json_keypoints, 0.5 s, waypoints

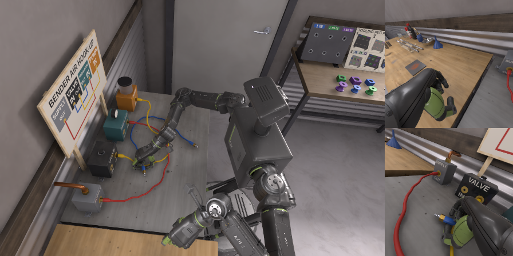R 516 -44 883, 15 35 -92, 96 16 22, 13, tips 18 27 106, 17 67 108, 6 43 74, -11 41 66, -22 39 59. L 418 305 1052, 31 -31 -90, -71 -70 0, 12, tips 17 -27 107, 17 -66 108, 6 -44 74, -10 -40 66, -22 -39 60. Base. Camera 459 551 1911, -17 -62 -76, -98 15 9
{"right": {"points": [497.6, -86.7, 993.6, 500.2, -46.9, 879.2, 532.2, -41.6, 886.6], "thumb": [17.6, 26.9, 106.4], "index": [17.1, 67.2, 108.1], "middle": [6.4, 43.1, 74.1], "ring": [-10.5, 40.6, 65.8], "little": [-21.7, 39.5, 59.4]}, "left": {"points": [381.7, 341.6, 1160.3, 406.9, 293.3, 1052.1, 430.0, 316.1, 1052.2], "thumb": [17.1, -27.4, 106.8], "index": [17.3, -66.2, 107.6], "middle": [6.4, -43.5, 73.7], "ring": [-10.0, -40.3, 65.9], "little": [-21.6, -38.8, 59.6]}, "base": [0.0, 0.0, 0.000]}

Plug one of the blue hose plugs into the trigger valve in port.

{"right": {"points": [498.4, -81.0, 990.2, 500.9, -44.4, 874.8, 532.2, -39.1, 881.7], "thumb": [17.4, 26.5, 106.6], "index": [17.6, 66.6, 108.3], "middle": [6.4, 44.1, 74.1], "ring": [-9.5, 39.5, 65.5], "little": [-21.0, 38.9, 59.9]}, "left": {"points": [381.2, 342.1, 1160.2, 406.5, 293.7, 1052.1, 429.6, 316.7, 1052.2], "thumb": [16.8, -27.1, 107.5], "index": [16.8, -66.5, 107.8], "middle": [6.4, -43.6, 73.9], "ring": [-10.0, -40.3, 65.5], "little": [-21.0, -38.9, 59.0]}, "base": [0.1, -0.3, 0.000]}
